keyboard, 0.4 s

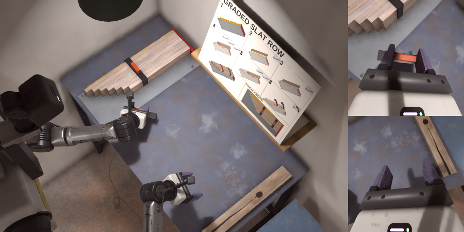R 15 1654 500, 72 62 31, 40 -1 -92, 72. L -184 1701 826, 22 62 76, 96 0 -28, 49. Camera 1800, -3 91 42, 100 3 0

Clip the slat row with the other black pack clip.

L> d20 r21 w54 e13 x12
